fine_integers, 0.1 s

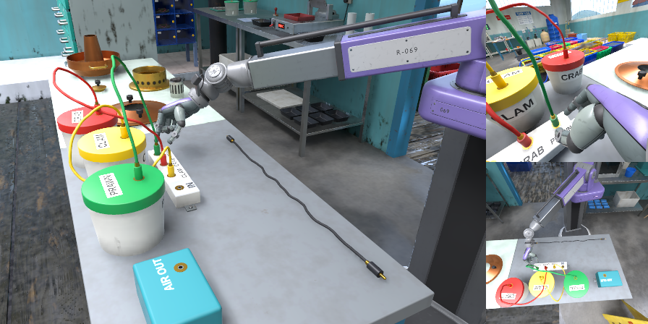R 622 -556 71, 58 38 -72, 47 -88 -8, 10, tips 16 26 122, 15 70 123, 7 33 78, -8 29 71, -17 31 64. Base. Camera 1045 359 521, -54 -70 -47, -80 61 0
62179,-55604,7057,-26286,-6213,-10174,997,1580,2639,12169,1535,7015,12302,679,3257,7812,-797,2920,7147,-1741,3097,6356,0,0,0

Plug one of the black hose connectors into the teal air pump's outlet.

58950,-53424,9714,-26399,-5895,-9906,1096,1592,2592,12145,1515,6972,12271,630,3531,8415,-814,3010,7492,-1791,3204,6844,-2,-6,0
